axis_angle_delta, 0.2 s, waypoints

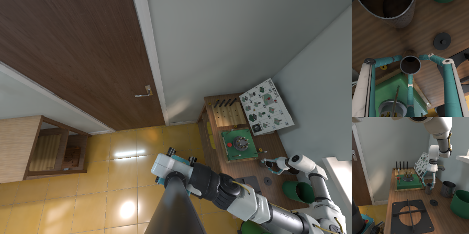R 332 -642 71, 0 0 -100, -86 51 0, 56, tips 0 -34 199, 30 17 200, -30 17 200. Base. Camera 31 8 1137, 34 15 -93, 39 -92 -1

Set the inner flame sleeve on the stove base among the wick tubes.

position: 0.0 0.1 0.0; gripper: 3.7; thumb: 0.0 1.0 -0.2; index: -1.4 -0.8 -0.3; middle: 1.3 -0.8 -0.3
base: 0.0 0.0 0.0
